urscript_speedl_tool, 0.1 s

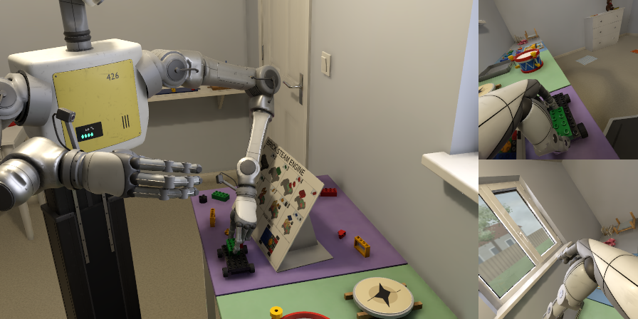R -115 324 721, 85 25 47, 52 -17 -84, 104, tips 9 -10 133, 25 112 135, 7 113 135, -11 113 131. L -51 819 1238, -33 94 -8, -24 0 97, 38, tips 13 -13 133, 15 -86 135, 7 -48 68, -11 -47 60. Base. Camera 879, -1 40 92, 100 4 0

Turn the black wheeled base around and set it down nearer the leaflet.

speedl(in_tool([0.000, 0.000, 0.000, 0.00, 0.00, 0.00]), a=5) # right
rq_move(0) # right
set_thumb([0.000, 0.000, 0.000]) # right
set_index([0.000, 0.000, 0.000]) # right
set_middle([0.000, 0.000, 0.000]) # right
set_ring([0.000, 0.000, 0.000]) # right
speedl(in_tool([-0.005, 0.003, 0.016, 0.00, 0.00, 0.00]), a=5) # left
rq_move(200) # left
set_thumb([0.000, 0.000, 0.000]) # left
set_index([0.000, 0.000, 0.000]) # left
set_middle([0.000, 0.000, 0.000]) # left
set_ring([0.000, 0.000, 0.000]) # left
set_base([0.000, 0.000, 0.00])
